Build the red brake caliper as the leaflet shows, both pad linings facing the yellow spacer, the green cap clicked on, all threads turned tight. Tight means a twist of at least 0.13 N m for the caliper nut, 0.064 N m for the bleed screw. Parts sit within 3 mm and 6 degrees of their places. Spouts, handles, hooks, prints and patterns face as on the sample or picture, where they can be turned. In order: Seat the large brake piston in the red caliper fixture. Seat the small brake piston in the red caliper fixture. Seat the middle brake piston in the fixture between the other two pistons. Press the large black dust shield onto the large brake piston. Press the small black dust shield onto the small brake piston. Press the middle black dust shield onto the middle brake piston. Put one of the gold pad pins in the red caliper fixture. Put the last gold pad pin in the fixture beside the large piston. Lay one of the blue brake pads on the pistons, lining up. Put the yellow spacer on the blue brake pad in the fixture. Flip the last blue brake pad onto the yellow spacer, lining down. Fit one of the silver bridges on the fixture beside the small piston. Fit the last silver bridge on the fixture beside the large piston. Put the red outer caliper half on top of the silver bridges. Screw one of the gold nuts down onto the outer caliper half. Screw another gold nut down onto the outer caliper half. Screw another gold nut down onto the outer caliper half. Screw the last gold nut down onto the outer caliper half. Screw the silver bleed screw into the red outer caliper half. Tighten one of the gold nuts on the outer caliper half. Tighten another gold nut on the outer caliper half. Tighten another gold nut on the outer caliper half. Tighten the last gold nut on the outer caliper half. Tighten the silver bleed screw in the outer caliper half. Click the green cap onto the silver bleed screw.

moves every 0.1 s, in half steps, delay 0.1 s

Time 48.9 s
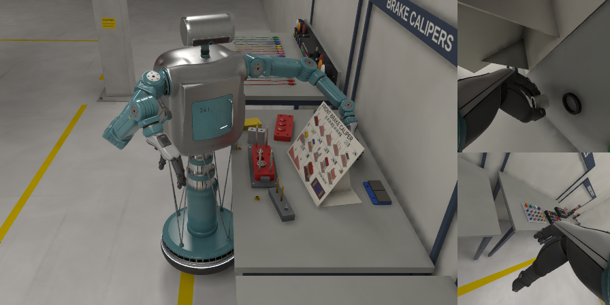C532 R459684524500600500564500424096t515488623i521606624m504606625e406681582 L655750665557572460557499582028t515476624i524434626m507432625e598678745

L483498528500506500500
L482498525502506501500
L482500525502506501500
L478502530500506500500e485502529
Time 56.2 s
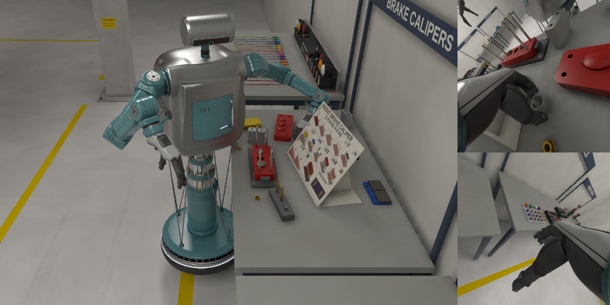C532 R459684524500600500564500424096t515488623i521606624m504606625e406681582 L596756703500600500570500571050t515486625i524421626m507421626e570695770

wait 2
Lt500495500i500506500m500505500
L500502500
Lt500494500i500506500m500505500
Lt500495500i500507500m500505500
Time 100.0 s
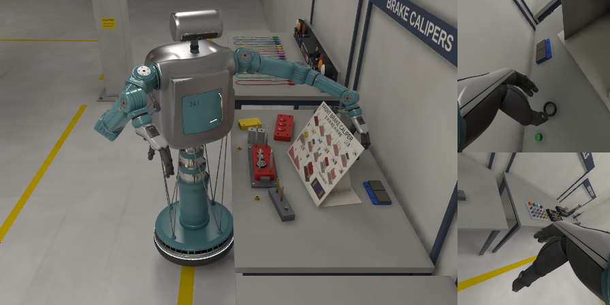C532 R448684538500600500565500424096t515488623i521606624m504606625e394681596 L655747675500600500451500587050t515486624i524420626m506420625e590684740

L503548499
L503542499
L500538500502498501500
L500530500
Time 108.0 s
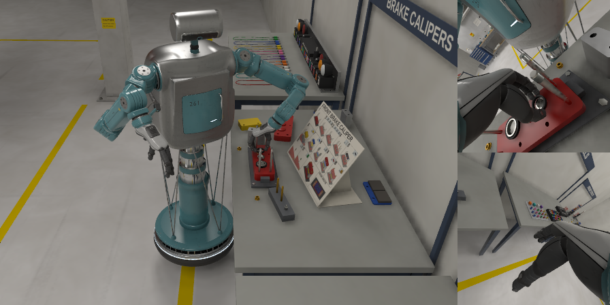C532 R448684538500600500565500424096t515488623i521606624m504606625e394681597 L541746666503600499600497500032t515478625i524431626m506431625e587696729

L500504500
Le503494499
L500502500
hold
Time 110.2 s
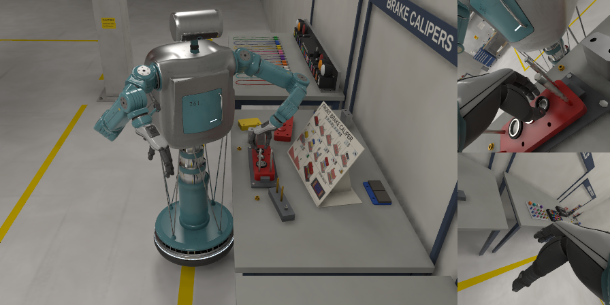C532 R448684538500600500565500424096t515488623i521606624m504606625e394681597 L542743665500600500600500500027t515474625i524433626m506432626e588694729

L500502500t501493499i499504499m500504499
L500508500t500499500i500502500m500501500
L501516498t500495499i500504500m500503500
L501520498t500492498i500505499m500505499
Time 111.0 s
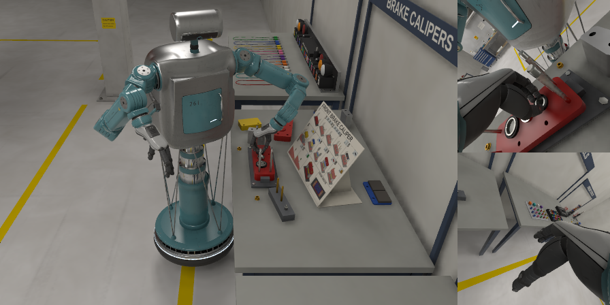C532 R448684538500600500565500424096t515488623i521606624m504606625e394681597 L542747665499600499600501500014t515469624i523440624m506439624e587696729

Li501493502
Lt500503501i501492503m501494503
Lm501494503
Lt500503501i501492503m501493503
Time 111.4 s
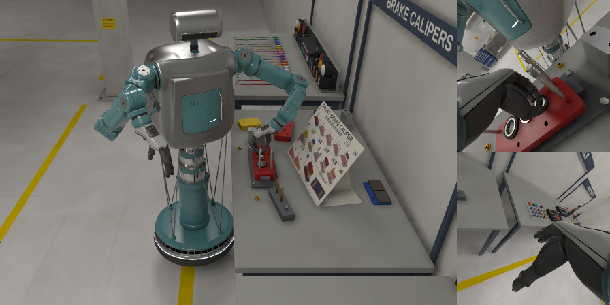C532 R448684538500600500565500424096t515488623i521606624m504606625e394681597 L542747665499600499600501500016t515471625i523440624m506439624e587696729

L504510500t500509500i501483503m501486503
L504492500t500515499i501475502m500479502
L509468499501494498500t500517499i501467500m500472500
L520446497500486500500i499479499m499479499
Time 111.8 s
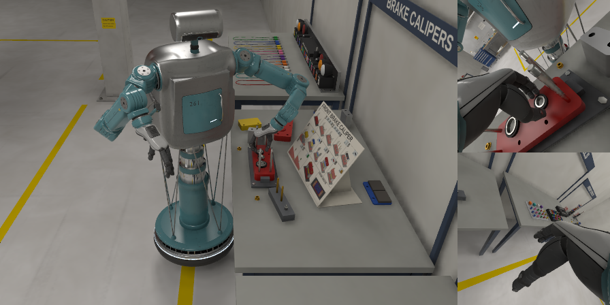C532 R448684538500600500565500424096t515488623i521606624m504606625e394681596 L543744665500600500600500502050t515484624i524417626m507419626e588695729

L542440497500474500500t500506500i499497499m500495499
L567444493500462500500i500507500m500505500
L578450491500456500500
L578454491500456500500i500504500
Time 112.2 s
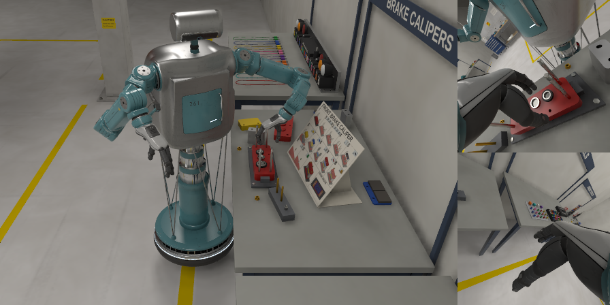C532 R448684538500600500565500424096t515488623i521606624m504606625e394681597 L555732664500600500597500526059t515490624i524415625m507415625e590687736

L569462492500464500500i500502500m500502500
L554470493500476500500
L534482496500488500500
L516492497
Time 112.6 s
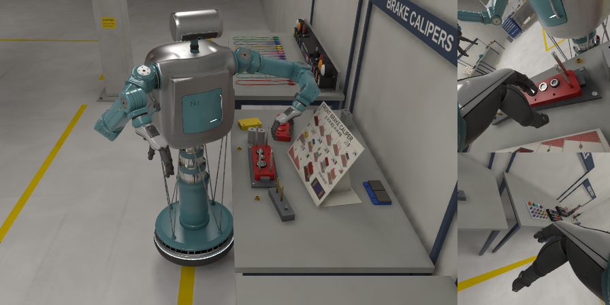C532 R448684538500600500565500424096t515488623i521606624m504606625e394681597 L566726662499600500590501544058t515490624i524417625m507417625e591683740

hold
hold
hold
B498501505
B494505518
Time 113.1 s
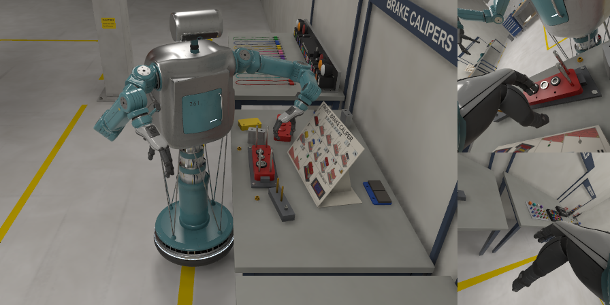C532 R449684538500600500565500424096t515488623i521606624m504606625e395681597 L567726663500600500589500545058t515490624i524417625m507417625e591682741

B489509536
L502500505 B484512551
B480514558
B480514558
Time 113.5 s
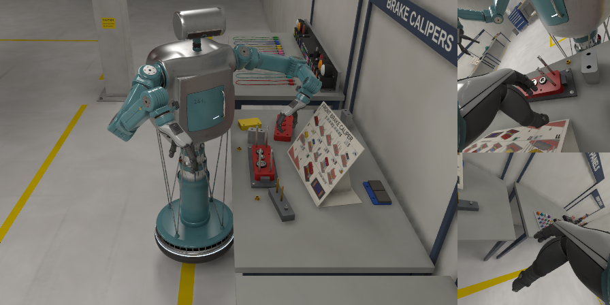C532 R470684545500600500574500433096t515488623i521606624m504606625e407681596 L573726683500600500584500555058t515490624i524417625m507417625e588682759

B483512551
B488509537
B495504518
hold
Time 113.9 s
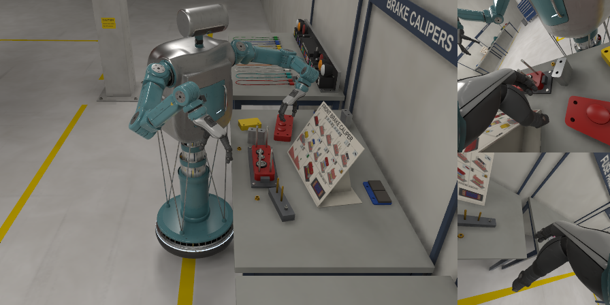C532 R494684557500600500582500443096t515488623i521606624m504606625e426681599 L576725708500600499575501566058t515490624i524417625m507417625e580682788

hold
hold
hold
hold
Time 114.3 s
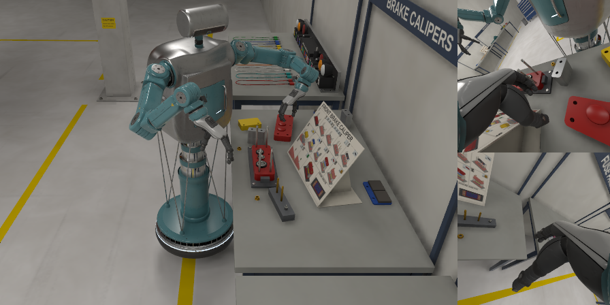C532 R493684556500600500582500443096t515488623i521606624m504606625e426681599 L576725707500600500575501566058t515490624i524417625m507417625e580682788

hold
L522504504500496500500
L547510507500490500500
L573516511500474500500
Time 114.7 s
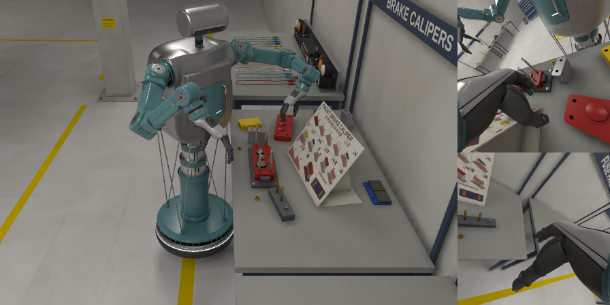C532 R493684556500600500582500443096t515488623i521606624m504606625e426681599 L581726708500600500573501568058t515490624i524417625m507417625e579682788

L588518511500456500500
L601520513500442500500
L609522516500434500500
L613524517501432498500
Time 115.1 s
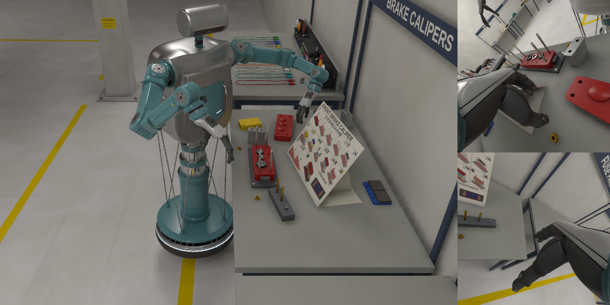C532 R493684556500600500582500443096t515488623i521606624m504606625e426681599 L598730710499600499548501588058t515490624i524417625m507417625e579681791

L612524516501430498500
L611524513501430498500
L612522516500430500500
L612522516500430497500
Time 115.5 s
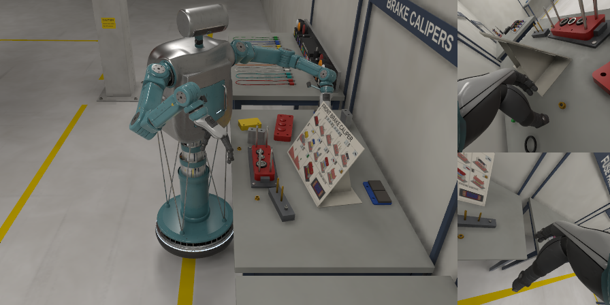C532 R493684556500600500582500443096t515488623i521606624m504606625e426681599 L625735714498600500493500600058t515490624i524417625m507417625e579682790

L610524515500432497500
L602528512501444498500e512514459
L589530510501460498500e515512452
L563532505501478498500
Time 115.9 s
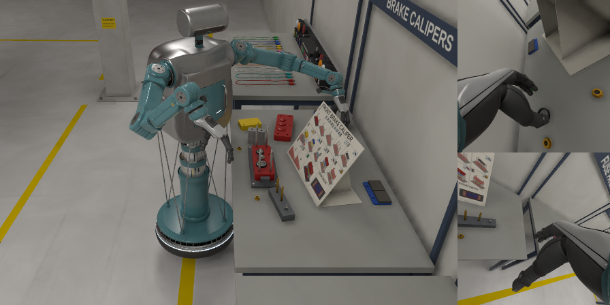C532 R494684556500600500582500443096t515488623i521606624m504606625e426681599 L646741717499600500455500589058t515490624i524417625m507417625e581685782

L535534503500490497500
L514524500
hold
hold
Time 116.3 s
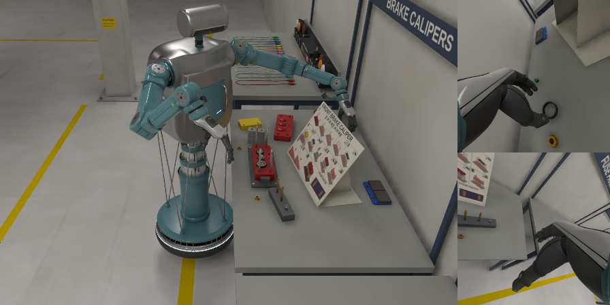C532 R494684556500600500582500443096t515488623i521606624m504606625e426681599 L651746717500600499451500587058t515490624i524417625m507417625e582687778

hold
L502520501
L502540501
L503548500
L503542500
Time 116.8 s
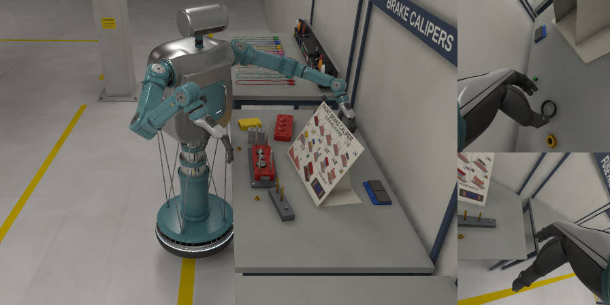C532 R494684556500600500582500443096t515488623i521606624m504606625e426681599 L651751718500600500451500587058t515490624i524417625m507417625e581690776

L500534500
L499530502
L500526500
L500524500
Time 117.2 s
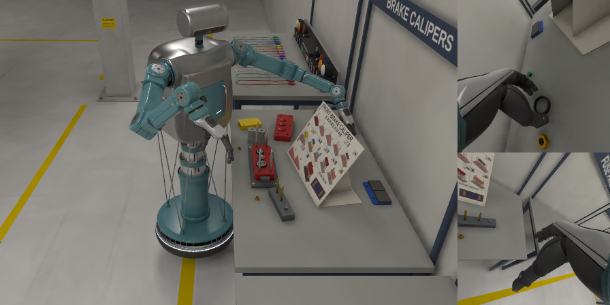C532 R494684556500600500582500443096t515488623i521606624m504606625e426681599 L651758718500600499451500587058t515490624i524417625m507417625e581693773

L500514500
L500506500502500501500
hold
Lt500499500
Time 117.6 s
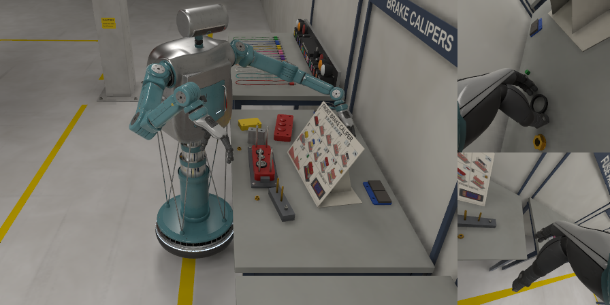C532 R493684556500600500582500443096t515488623i521606624m504606625e426681599 L651760718500600500451500587058t515490624i524417625m507418625e581694771

hold
L499504502t500495500i500506500m500505500
L499502502
Lt500495500
Lt500495500i500505500m500504500
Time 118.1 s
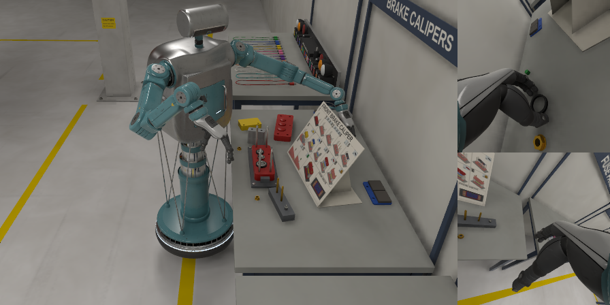C532 R493684556500600500582500443096t515488623i521606624m504606625e426681599 L651760718500600500451500587051t515487624i524422625m507421625e581694772

Li500504500m500504500
Lt500496500i500505500m500504500
Lt500495500i500504500m500504500
Li500504500m500504500
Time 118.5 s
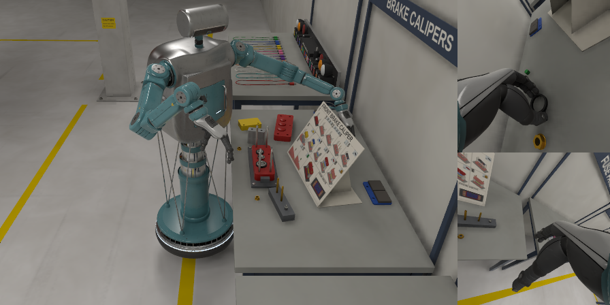C532 R493684556500600500582500443096t515488623i521606624m504606625e426681599 L651760718499600500451500587043t515485624i524427625m507426625e581694772

Lt500495500i500504500m500504500
Lt500499500i500504500m500504500
Lt500498500i499500500m500499500
Lt500496500m500499500
Li500499500m500499500
Li500501500m500502500
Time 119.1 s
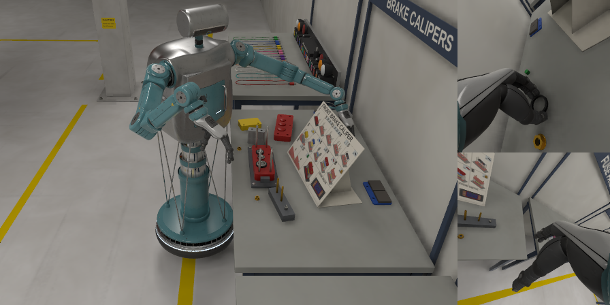C532 R493684556500600500582500443096t515488623i521606624m504606625e426681599 L651760718499600500451500587040t515483625i524429625m507428625e581694772

hold
L501500498
L498488499
L497470498
L488444499
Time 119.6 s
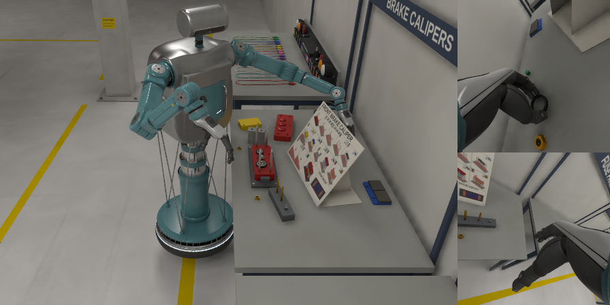C532 R494684556500600500582500443096t515488623i521606624m504606625e426681599 L651757718499600500451500587039t515483625i524429625m507428625e581693773

L480424498
L466410496500498500500
L457402494
L450398494500498500500
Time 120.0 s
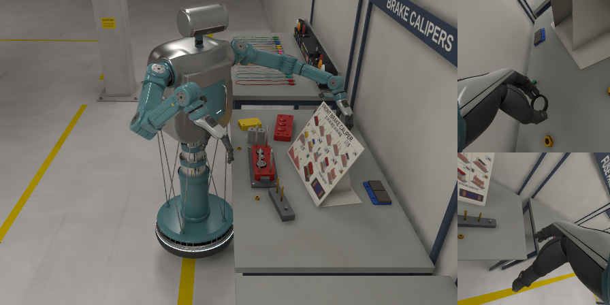C532 R494684556500600500582500443096t515488623i521606624m504606625e426681599 L644739717500600500450500586039t515483625i524429625m507428625e580684785

L449398493500496500500e492450546
L450400491499496502500e493450537
L451400492499496502500e495458528
L451400492499494502500
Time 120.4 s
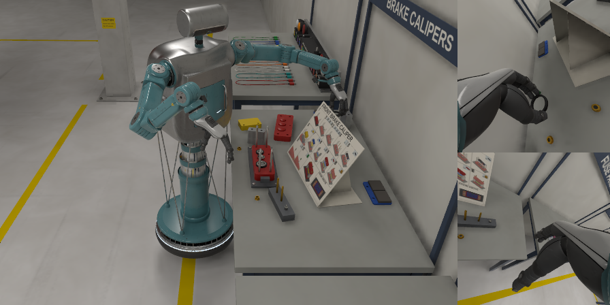C532 R493684556500600500582500443096t515488623i521606624m504606625e426681599 L634718715500600500447500585039t515483625i524429625m507428625e579675793

L450400491499494502500
L447400492502496501500
L445404490502496501500
L437414482500494500500
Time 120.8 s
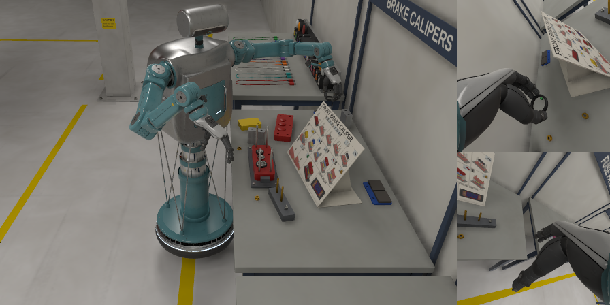C532 R493684556500600500582500443096t515488623i521606624m504606625e427681599 L623697713500600500444500583039t515483625i524429625m507428625e578670795

L424426475499494502500
L413446467499496502500
L404468459500496500500
L402486452502496501500
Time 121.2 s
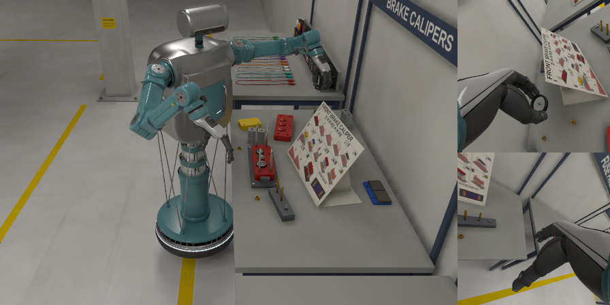C532 R494684556500600500582500443096t515488623i521606624m504606625e427681599 L605685707500600500441500581039t515483625i524429625m507428625e580668791

L402496447500496503500
L402500445499494502500
L403500443
L404500441500496500500e522500407
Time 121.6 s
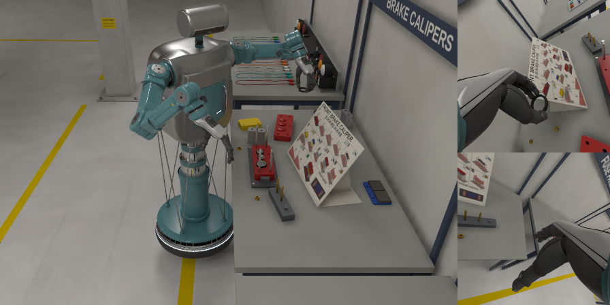C532 R494684556500600500582500443096t515488623i521606624m504606625e427681599 L584685695500600500438501578039t515483625i524429625m507428625e585670778

L407506438502494501500e519498398
L411516436500494503500e512494398
L416532435499496502500e504478409
L427552438500496500500e500484421
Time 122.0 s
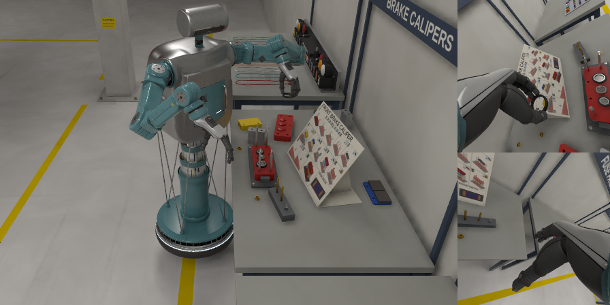C532 R494684556500600500582500443096t515488623i521606624m504606625e426681599 L566688682500600500435500576039t515483625i524429625m507428625e588668757

L438568443500494500500
L450582447499494502500
L457592450499496502500
L462594450499496502500
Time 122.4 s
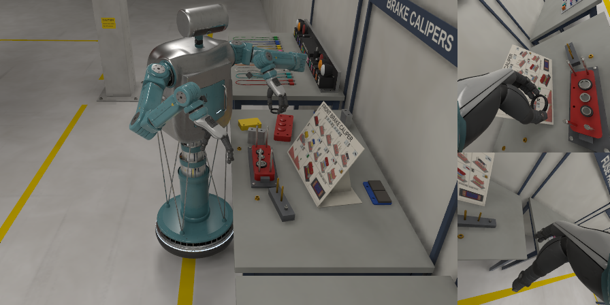C532 R494684556500600500582500443096t515488623i521606624m504606625e426681599 L554705671500600500432500573039t515483625i524429625m507428625e585674742

L461594452500494500500
L461594452e473548449
L462594453498496499500e471546455
L465592456
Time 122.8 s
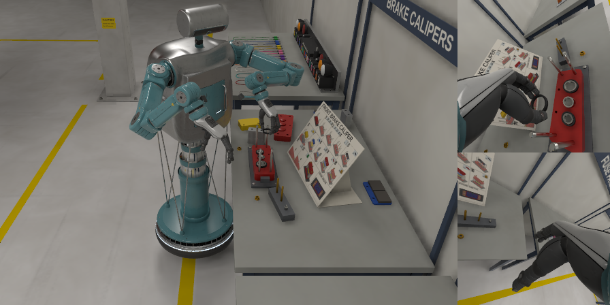C532 R494684556500600500582500443096t515488623i521606624m504606625e426681599 L547722662500600501430499571039t515483625i524429625m507428625e581682733

L467590460
L477576471499500502500
L487558483
L496532495
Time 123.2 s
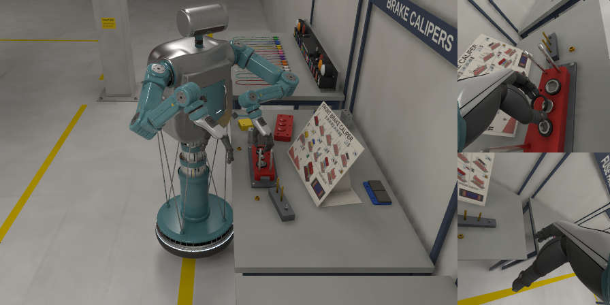C532 R494684556500600500582500443096t515488623i521606624m504606625e426681599 L541739654500600500429500570039t515483625i524429625m507428625e575692726

L500512500
hold
hold
L502512497502500501500
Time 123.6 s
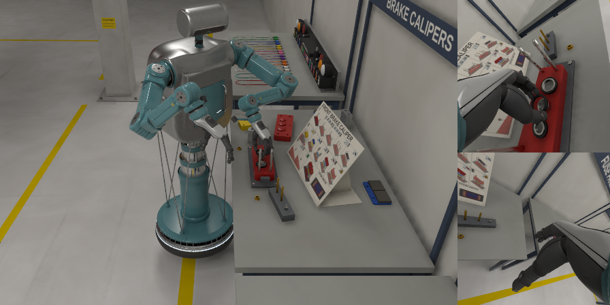C532 R494684556500600500582500443096t515488623i521606624m504606625e426681599 L541742654500600500429500571039t515483625i524429625m507428625e573694726

L503522495503500502500
L502522497503500502500e498502499
L501514498
L501506498
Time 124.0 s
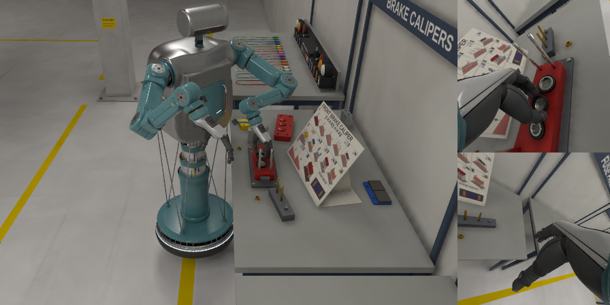C532 R494684556500600500582500443096t515488623i521606624m504606625e426681599 L542746653498600502429498570039t515483625i524429625m507428625e573695726

L500504500
hold
hold
hold
